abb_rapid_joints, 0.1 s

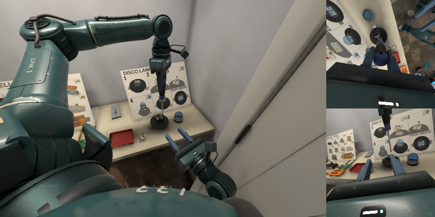R joints 6 9 -50 119 36 -28 -22, 344 154 140, 41 91 0, 91 -41 0, 50. L joints 127 53 -115 96 114 -93 144, 455 287 261, -2 -3 -100, -97 -25 3, 32. Torso joints 407. Base. Head 33 40. Camera 100 47 494, 64 42 -64, 55 -83 0
T_ROB_R: MoveAbsJ [6.0,8.6,-49.9,119.1,35.6,-28.0,-21.6], vmax, fine, tool0;
T_ROB_R: g_MoveTo 49.9;
T_ROB_L: MoveAbsJ [126.5,53.1,-114.8,96.1,113.6,-93.4,143.5], vmax, fine, tool0;
T_ROB_L: g_MoveTo 32.5;
Set_torso [406.7];
Set_base [0.0,0.0,0.0];
Set_head [33.4,40.1];

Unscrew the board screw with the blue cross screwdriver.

T_ROB_R: MoveAbsJ [6.0,8.7,-49.9,119.1,35.7,-27.9,-21.6], vmax, fine, tool0;
T_ROB_L: MoveAbsJ [124.0,53.2,-111.1,97.4,115.6,-95.4,120.6], vmax, fine, tool0;
T_ROB_L: g_MoveTo 0.0;
Set_base [0.1,0.0,0.0];
